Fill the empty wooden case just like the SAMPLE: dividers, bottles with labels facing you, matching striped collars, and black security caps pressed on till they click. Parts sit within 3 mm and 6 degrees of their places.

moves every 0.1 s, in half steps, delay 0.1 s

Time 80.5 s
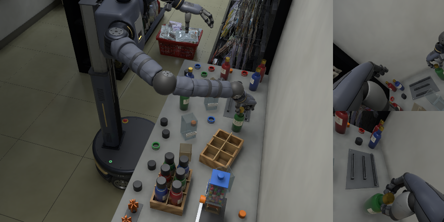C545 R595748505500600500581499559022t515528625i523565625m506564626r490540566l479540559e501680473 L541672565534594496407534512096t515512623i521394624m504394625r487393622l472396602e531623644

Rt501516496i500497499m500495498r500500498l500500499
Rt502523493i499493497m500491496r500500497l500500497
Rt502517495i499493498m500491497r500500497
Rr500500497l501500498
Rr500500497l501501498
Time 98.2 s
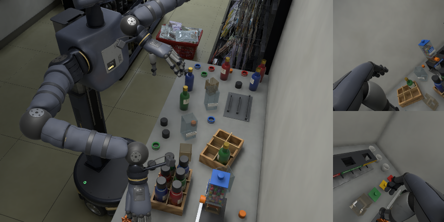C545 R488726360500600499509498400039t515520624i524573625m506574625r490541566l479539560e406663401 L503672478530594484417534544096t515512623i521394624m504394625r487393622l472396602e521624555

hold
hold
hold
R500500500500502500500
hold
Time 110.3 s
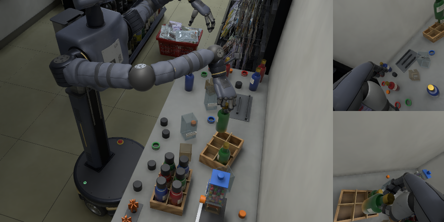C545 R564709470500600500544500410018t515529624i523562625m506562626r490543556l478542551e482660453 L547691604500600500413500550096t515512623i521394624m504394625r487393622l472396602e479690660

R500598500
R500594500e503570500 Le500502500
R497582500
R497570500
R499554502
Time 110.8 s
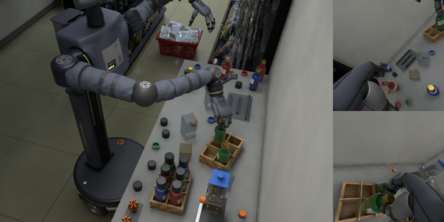C545 R564735470499600500542500409018t515529624i523562625m506562626r490543556l478542551e483679453 L548691604500600500413500550096t515512623i521394624m504394625r487393622l472396602e479690659

R499540502
R500526500e498528503
R500514500e498526503
R497506500
hold
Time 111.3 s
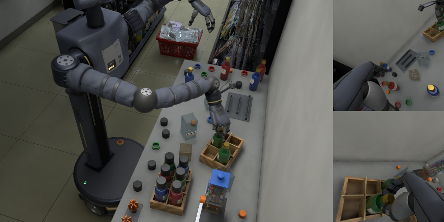C545 R564745470499600500542500409018t515529624i523562625m506562626r490543556l478542551e483687454 L548691604500600500413500550096t515512623i521394624m504394625r487393622l472396602e479690659

hold
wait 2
R500496500
R499496502
hold
R499496502t501523492i499490497r500501500
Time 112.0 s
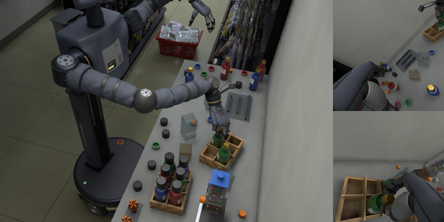C545 R564746470499600500542500409018t515529624i523562625m506562626r490543556l478542551e483687454 L548691604500600500413500550096t515512623i521394624m504394625r487393622l472396602e479690659

hold
hold
hold
R498498499
R498500499
R497504500
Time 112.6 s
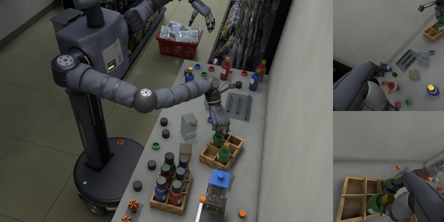C545 R564745470499600500542500409018t515529624i524562625m506562626r490543556l478542551e483687454 L548691604500600500413500550096t515512623i521394624m504394625r487393622l472396602e479690659

hold
R498502499t501517495i499493498m499490496
Rt500506499i499497500m500497499
Rt500499500i500501500m500501500
Rt500498500i500502500m500502500
Rt500497500i500503500m500503500
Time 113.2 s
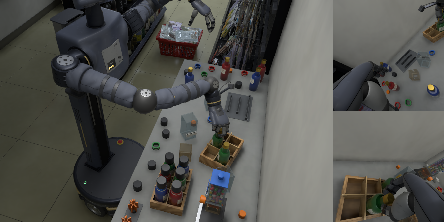C545 R563746470499600500542500409020t515528625i524563626m506563626r490543556l478542551e482688454 L547691604500600500413500550096t515512623i521394624m504394625r487393622l472396602e479690659

R500500500t500496500i500504500m500504500
Rt500492500i500508500m500510500r500498503l500499504
Rt500495500m500508500r500499503l500499503
Rm500505499r500498506l501498505
Rr500499504l500500503
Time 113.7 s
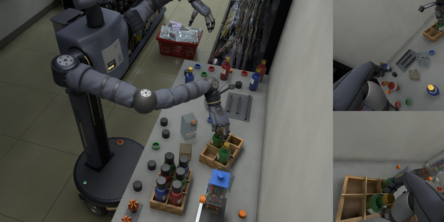C545 R563746470499600500542500409037t515521625i524572625m506573626r490542559l478541554e482688454 L547691604500600500413500550096t515512623i521394624m504394625r487393622l472396602e479690659

Rl500500503
Ri499501500r500500502l500500503
Rr500500502l500500502
Rr500500502
Rr500500502l501500501
hold
Rr500499501
Rl500499501
Lr500502500
Li501500500m501500500r500520501l501508504
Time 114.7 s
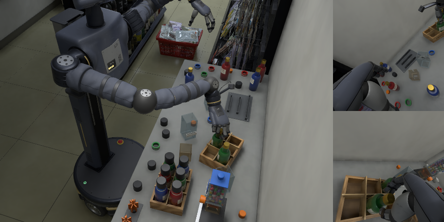C545 R563746470499600500542500409039t514520625i523573625m506574625r490540566l479539560e482688454 L547691604500600500413500550096t515512623i521394624m504394625r487393622l472396602e479690659

Li502500500r501552487l503537506
Li502500500m502500500r502562457l507561486
Lr502540448l506552460
Lr502513462l504525456
Lr501501488l500503475
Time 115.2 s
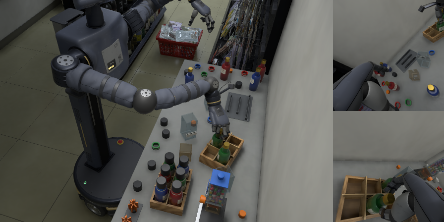C545 R563746470499600500542500409039t514520625i523573625m506574625r490540566l478539560e482688454 L547691604500600500413500550096t515512623i523394624m506394625r490460575l479461578e479690659

Lr500500498l501500492
R500496500 L498500499500502500500t500496501i501507501m500504500r500500497l500500495
R500482500 L496500492500512500500t500488501i501515501m500512500l500500496
R498462499 L491502481500526500500i500514501m500512500
R490440490500502500500 L484510468500548500500t500487500i500511500m500512500
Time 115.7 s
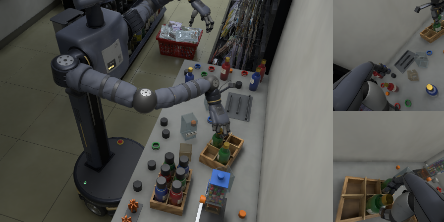C545 R564743470499600500542500409039t514520625i523573625m506574625r490540566l478539560e482687454 L547691603500600500417500556085t515504624i524406626m506402625r490460567l478461560e479690659

R479424477500504500500 L476524455500568500500t500488500i500511500m500512500
R459424455502508501500e476458438 L472550447500578500500t500487500i500511500m500512500e508506496
R437430434502512501500e462460420 L472576447500578500500t500487500i500511500m500512500
R425442420500514500500e449470411 L476596455498566499500t500490500i500505500m500510500e498504499
R418454415500514500500e441478412 L482608464498552499500t500497500i500504500m500505500e490500503
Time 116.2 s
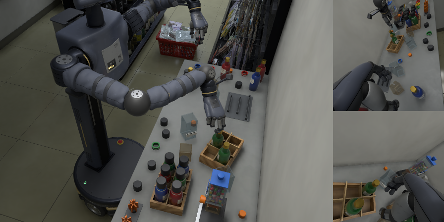C545 R553724459499600500536500407039t515520625i523574625m506574625r490540566l478539560e477677441 L540705590500600500468500595048t515485624i524423626m506421625r490460566l478461560e481690659

R415462413500516500500e433476416 L487608478500538500500t500498500m500503500e494500501
R416466411499516502500e427450424 L491600486500524500500t500497500i500504500m500502500r500500499e494500501
R415474410500516503500e420446429 L494584491498512499500t501485497i499509498m500508498r500500498l501500498e494504501
R413476409502516501500e413452436 L498562496498506499500t500497500i500502500m500502500r500499500l501500500e494502501
R413480409500516500500e408462443 L498542499t500503500i500497500m500498500r500500501
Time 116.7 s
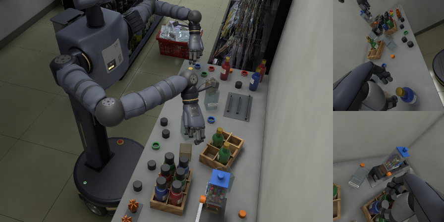C545 R530715435500600500522500402039t515520625i523574625m506574625r490540566l478539560e458667418 L538732585499600500494500600030t516474623i523431625m506429624r490460565l479461559e480690659

R413482409499516502500e408478450 L498526499501502498500t499507501m500496501l500500501
R413486409500516503500e409496455
R415486410502516501500e405502460 L500502500
R413488409500516500500e406504469
R413490409499516502500e404508475
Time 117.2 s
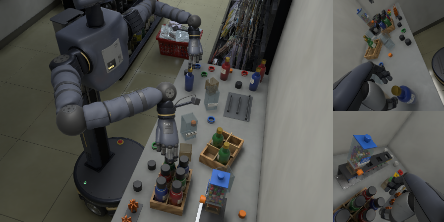C545 R506710409500600501507501400039t515520625i523574625m506574625r490540566l478539560e432662405 L538737585500600500495500600040t515480624i524426625m506425625r490460566l479461560e479690659

R413494409499516502500e409508483
R415496410500516500500e411506489
R418496415500516500500
R423498422498514499500
R437500434498512499500
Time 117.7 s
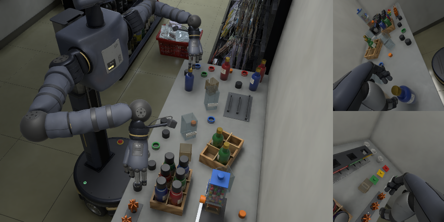C545 R482709385500600501491501400039t515520625i523574625m506574625r490540566l478539560e406665400 L538737585500600500495500600040t515480624i524426625m506425625r490460566l479461560e479691659

R451500449499508502500
R468500466499506502500
R481500481
R491500491500502500500
hold
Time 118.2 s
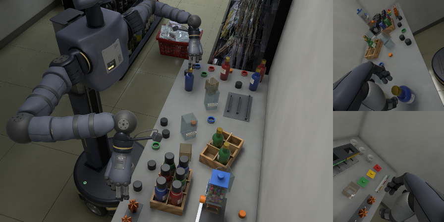C545 R472709374500600500485500401039t515520625i523574625m506574625r490540566l478539560e394667401 L538737585500600500495500600040t515480624i524426625m506425625r490460566l479461560e479691659

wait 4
R502500501
hold
hold
hold
L501516498500504500500
L502534497500506500500t500496500i500504500m500504500
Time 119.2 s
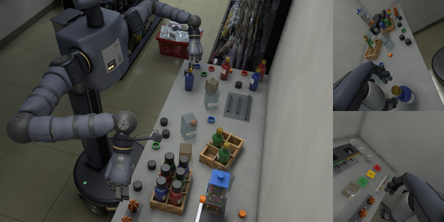C545 R472709374500600500485500401039t515520625i523574625m506574625r490540566l478539560e394667401 L538737585500600500495500600040t515480624i524426625m506425625r490460566l479461560e479691659

L503544500500504500500t500495500i500505500m500505500
L500544500m500505500e510480500
L500532500t500496500i500505500m500505500e509476501
L500520500t500497500i500504500m500505500e507484500
Lt500497500i500505500m500505500
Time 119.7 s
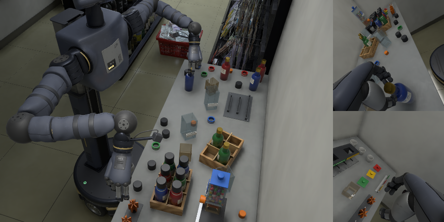C545 R472709374500600500485500401039t515520625i523574625m506574625r490540566l478539560e394667401 L538747584500600500498500600029t515475624i524431625m506431625r490460566l479461560e482686659

Lt500497500i500505500m500505500
Lt500496500i500505500m500505500
Lt500499500i500499500m500505500
Lt500496499i500502499m500502499r500500499l500500499
R500500500 Lt501487496i499507498m500505497r500500497l500500498
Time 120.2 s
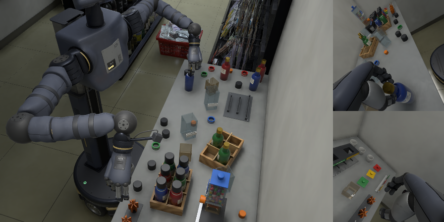C545 R472709374500600500485500401039t515520625i523574625m506574625r490540566l478539560e394667401 L538748584500600500498500600021t515473624i524436626m506438626r490460566l479461560e482686659

Lt501484495i499508497m500507496l501500497
L500500500t501485496i499507498r500500497
Lt501485496i499508498m500508497r500500497l501500497
Lr500500497
Lr500500497l500500498
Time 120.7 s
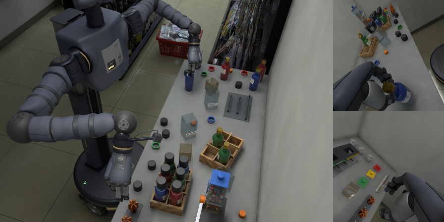C545 R472709374500600500485500401039t515520625i523574625m506574625r490540566l478539560e394667401 L538748584500600500498500600018t515471624i524437625m506438625r491460562l479461556e482686659

Lr500500497l500500498
hold
Lr500499498l500499498
hold
hold
L500488500t502485496r499499499l500499499
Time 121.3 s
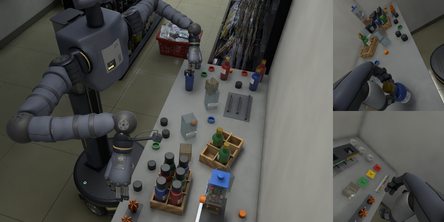C545 R472709374500600500485500401039t515520625i523574625m506574625r490540566l478539560e394667401 L538748584500600500498500600018t515471624i524437625m506438625r491460558l479460553e482686659

L498470499
L500442493t502484495i498509497r499499499l500499499
L502416484500498500500t502482494i498510497m499509496r500499499l500499499
L506400462500492500500t502480493i498511496m499510495
L509396437500488500500t502479493i498512496m499511495r500498499e545488489
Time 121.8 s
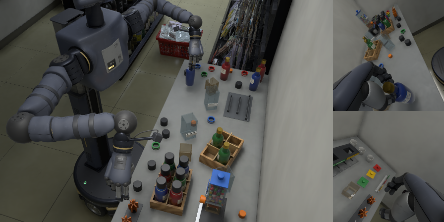C545 R472709374500600500485500401039t515520625i523574625m506574625r490540566l478539560e394667401 L538734582500600500497500600018t516471624i524437625m506438625r490458556l478458551e482685660

L511404417500484500500
L514416403500480500500m500510496
L515432392499478502500
L515442385497476500500
L516454380498474499500
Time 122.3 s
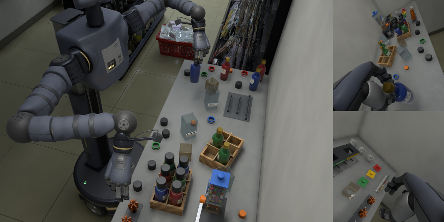C545 R472709374500600500485500401039t515520625i523574625m506574625r490540566l478539560e394667401 L542711556500600500479500598018t516471624i524437625m506439625r490457556l478458551e502675652

L517466376500474500500
L516476373498474499500
L516484373498474499500e576434389
L519492373497474500500e565438381
L519496373498472499500e556448373
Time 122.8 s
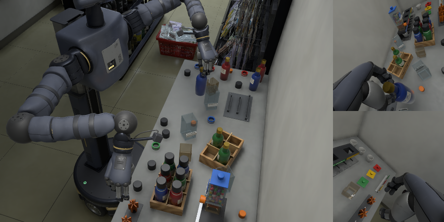C545 R472709374500600500485500401039t515520625i523574625m506574625r490540566l478539560e394667401 L546704522500600500457500590017t516471624i524437625m506439625r490457556l478458551e526657627

L519498373498472499500e545458367
L520498374498474499500e532464362
L520498374498474499500
L520498374498472499500
L520498378498474499500
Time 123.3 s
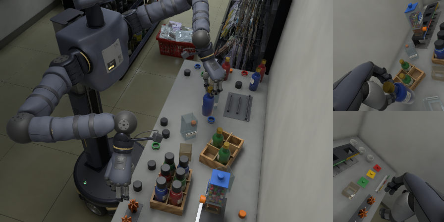C545 R472709374500600500485500401039t515520625i523574625m506574625r490540566l478539560e394667401 L551704486500600500436500577018t516471624i524437625m506439625r490457556l478458551e537645590

L518500387498476499500e489496373
L517500406498478499500
L515500429500482497500
L511502454500488497500
L508504476
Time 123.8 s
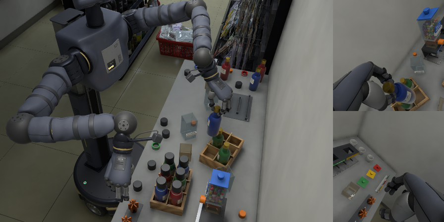C545 R472709374500600500485500401039t515520625i523574625m506574625r490540566l478539560e394667401 L554704459500600500423500563018t516471624i524437625m506439625r490457556l478458551e535645558

L506502492500496500500
hold
L502496501498500499500
hold
hold
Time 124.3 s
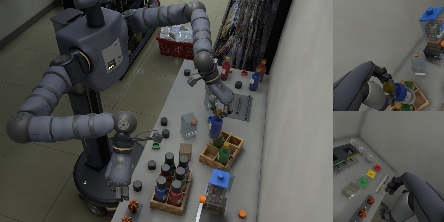C545 R472709374500600500485500401039t515520625i523574625m506574625r490540566l478539560e394667401 L555705457501600499421501562018t516471624i524437625m506439625r490457556l478458551e534647554

hold
hold
hold
L500496503
hold
hold
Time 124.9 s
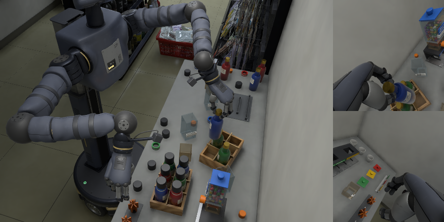C545 R472709374500600500485500401039t515520625i523574625m506574625r490540566l478539560e394667401 L555705457501600499421501562018t516471624i524437625m506439625r490457556l478458551e534647554

L499498502
hold
L499506502
L499520502
L498548499e505520494
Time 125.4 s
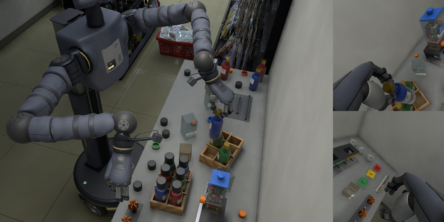C545 R472709374500600500485500401039t515520625i523574625m506574625r490540566l478539560e394667401 L555706458501600499421501562018t516471624i524437625m506439625r490457556l478458551e534647554

L500578497499502502500e507534490
L498596499e508542489
L500598500e508548486
L497590500e506548485
L497578500e504542488
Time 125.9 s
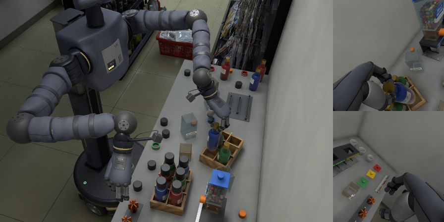C545 R472709374500600500485500401039t515520625i523574625m506574625r490540566l478539560e394667401 L556727457500600499422501562018t516471624i524437625m506439625r490457556l478458551e536657552

L499562502e502536487
L500548503e501528491
L499534502
L500520500
L500510500
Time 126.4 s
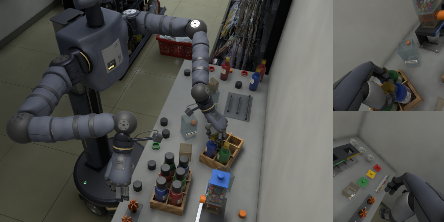C545 R472709374500600500485500401039t515520625i523574625m506574625r490540566l478539560e394667401 L555744457500600499422501562018t516471624i524437625m506439625r490457556l478458551e536666549

hold
hold
hold
L499496502
hold
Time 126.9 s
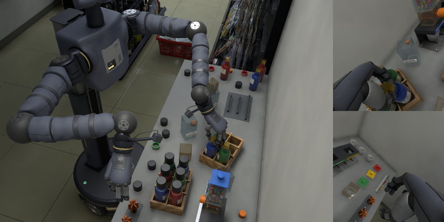C545 R472709374500600500485500401039t515520625i523574625m506574625r490540566l478539560e394667401 L555746457500600499422501562018t516471624i524437625m506439625r490457556l478458551e536667549

hold
L502498501
L502500501
L500504503
L499502502
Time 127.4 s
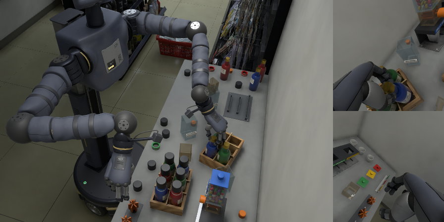C545 R472709374500600500485500401039t515520625i523574625m506574625r490540566l478539560e394667401 L556746457500600499422501562018t516471624i524437625m506439625r490457556l478458551e536667549

L499502502t501484495i498509497m500507497
Lt500494499i499503499m500502499
Lt500501500i500499500m500499500
Lt500502500i500498500m500498500
Lt500503500i500497500m500497500
Lt500504500i500496500m500496500
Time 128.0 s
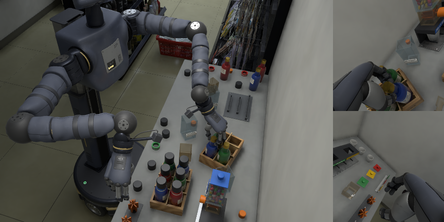C545 R472709374500600500485500401039t515520625i523574625m506574625r490540566l478539560e394667401 L556746457500600499422501562022t516473624i524435625m506437625r490457556l478458551e536667549

Lt500507500i500492500m500490500r500502504l501502502
Lr500501503l500501503
Lr500502507l500502506
Li499499500r500500504l500501504
Lm500498500r500500504l500500502
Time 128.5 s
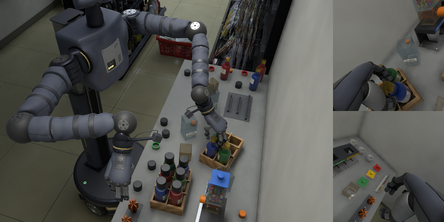C545 R472709374500600500485500401039t515520625i523574625m506574625r490540566l478539560e394667401 L555746457500600499422501562038t515480624i524427625m506427625r490459561l478460556e536668549

Lr500500502l501500502
Lr500500502
Lr500500502l500500502
Lm501500500
L500496500r500501501l500500501
L500480500
L502462501t500501500i500499500m500499500
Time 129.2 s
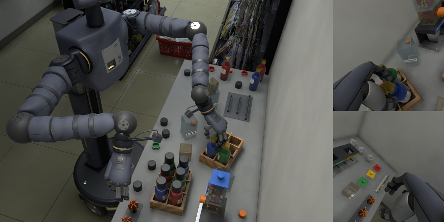C545 R472709374500600500485500401039t515520625i523574625m506574625r490540566l478539560e394667401 L555746457500600499422501562039t515480624i523427625m507426625r490459566l478460559e536667549

L505448511500498500500
L514440525500494500500e504460525
L533444556502486501500e509456549
L551454587502480501500e514462572
L562464605500476500500e515472585
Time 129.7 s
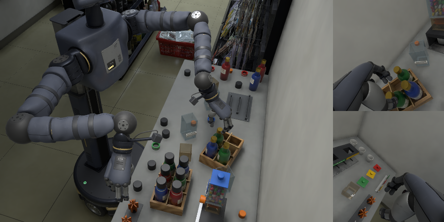C545 R472709374500600500485500401039t515520625i523574625m506574625r490540566l478539560e394667401 L561732466500600499417501556040t515481624i523426625m507425625r490460566l478460559e538659556

L566472610500474500500e511480587
L567478611502472501500e507486582
L566484610502472501500e503490581
L566488610500472500500e499494579
L566490610500474500500e496498574
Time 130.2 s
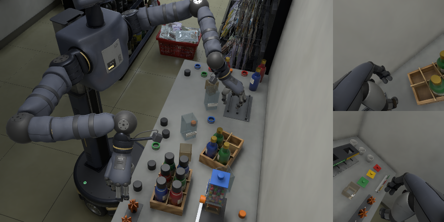C545 R472709374500600500485500401039t515520625i523574625m506574625r490540566l478539560e394667401 L579725497500600499406500533040t515481624i523426625m507425625r490460566l478460559e540653580

L567492611502474501500e494502570
L566496613502472501500e493508564
L567500611501472498500e491508560
L567502611501472498500e488506553
L566502610500472500500e490508545
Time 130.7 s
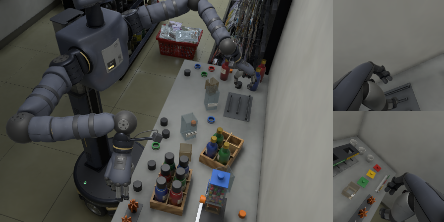C545 R472709374500600500485500401039t515520625i523574625m506574625r490540566l478539560e394667401 L598724527500600499400500508040t515481624i523426625m507425625r490460566l478460559e538654599

L566504610502474501500
L567508611502474501500e493526537
L567512611501472498500e494530532
L566514610501472498500
L564516609500474500500
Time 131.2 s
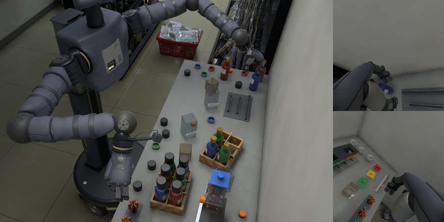C545 R472709374500600500485500401039t515520625i523574625m506574625r490540566l478539560e394668401 L616726558500600499402500481040t515481624i523426625m507425625r490460566l478460559e536660610

L562520605500474500500
L558526597501476498500
L548530577501480498500e510522483
L536530559501486498500e509516481
L521524535501492498500
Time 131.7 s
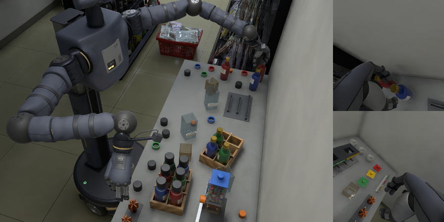C545 R472709374500600500485500401039t515520625i523574625m506574625r490540566l478539560e394668401 L632733584500600499408499460040t515481624i523426625m507425625r490460566l478460559e537667610

L508520516501496498500
L504512505
L502502501
hold
hold
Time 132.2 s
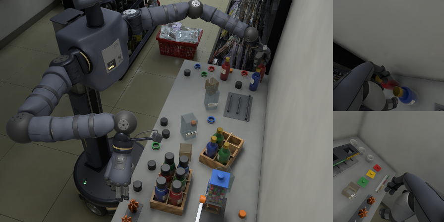C545 R472709374500600500485500401039t515520625i523574625m506574625r490540566l478539560e394667401 L634737588500600500409500458040t515481624i523426625m507425625r490460566l478460559e538669608

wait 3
L498500499
hold
L500500500
hold
hold
L500518500
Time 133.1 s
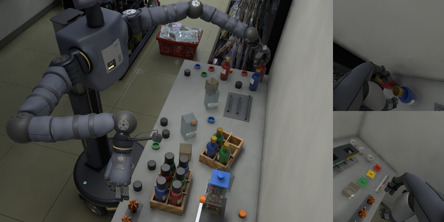C545 R472709374500600500485500401039t515520625i523574625m506574625r490540566l478539560e394667401 L634737588500600500409500458040t515481624i523426625m507425625r490460566l478460559e538669608

L498536499t500496500i500504500m500504500
L500544497500502500500t500495500i500505500m500505500
L500544497500504500500i500505500m500505500
L500534497t500496500i500505500m500505500
L498520499i500505500m500505500
